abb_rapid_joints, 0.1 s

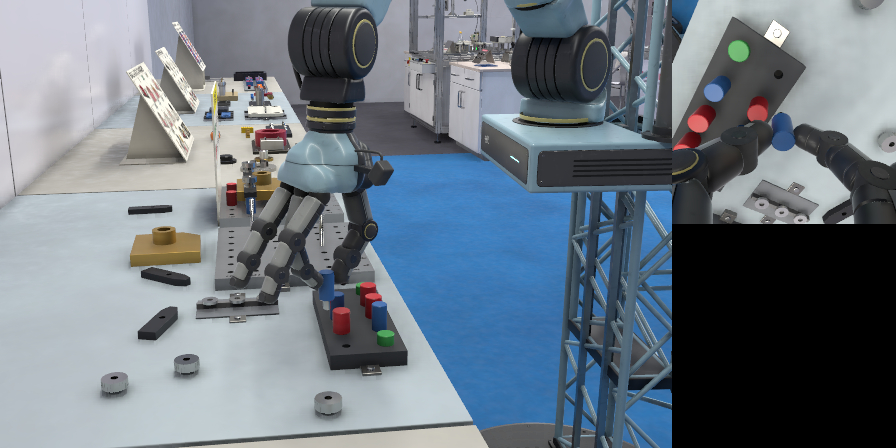R joints -41 35 10 106 -11 37 22, 500 491 112, 4 3 -100, 82 58 5, 15, tips 0 -21 176, 30 104 172, 0 17 178, -30 107 171. Torso joints 537. Base. Camera 521 1415 427, -4 -96 -27, -100 4 -1
MoveAbsJ [-40.5,34.7,10.3,105.9,-10.9,37.4,22.2], vmax, fine, tool0;
g_MoveTo 14.8;
Set_thumb [0.0,-21.0,175.6];
Set_index [30.3,103.9,171.9];
Set_middle [0.0,17.2,177.8];
Set_ring [-30.3,106.6,170.8];
Set_torso [537.0];
Set_base [0.0,0.0,0.0];

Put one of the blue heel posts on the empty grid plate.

MoveAbsJ [-34.5,33.6,10.7,107.4,-10.5,37.1,16.4], vmax, fine, tool0;
g_MoveTo 0.4;
Set_thumb [0.0,-13.9,173.4];
Set_index [30.3,96.1,175.1];
Set_middle [0.0,6.4,174.1];
Set_ring [-30.3,103.0,173.0];
Set_base [0.2,0.0,0.0];
